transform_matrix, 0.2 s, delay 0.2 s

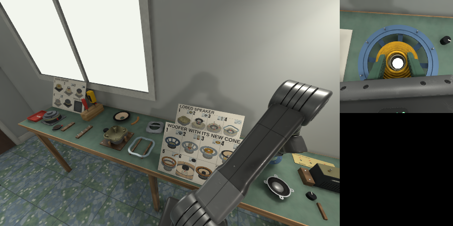R 618 -346 97, 58 9 -81, 17 -99 1, 43. Base. Camera -86 28 758, 76 27 -59, 34 -94 0
matrix: 0.799 0.170 0.577 0.618 0.141 -0.985 0.094 -0.346 0.585 0.007 -0.811 0.097; gripper: 0.043
base: 0.000 0.000 0.000

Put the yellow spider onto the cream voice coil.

matrix: 0.804 0.170 0.570 0.617 0.142 -0.985 0.092 -0.346 0.577 0.007 -0.816 0.090; gripper: 0.035
